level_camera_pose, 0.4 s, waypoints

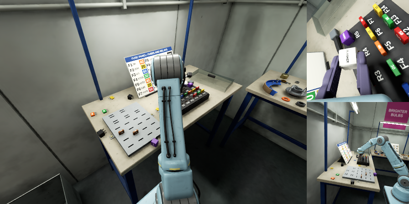R 211 458 762, 73 49 47, 33 34 -88, 26. Base. Head -38 38. Camera 562, 0 62 78, 100 0 0
R553615441573549547533534412026 B500500500 E500500

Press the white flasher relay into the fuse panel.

R557617447571543555561501421000
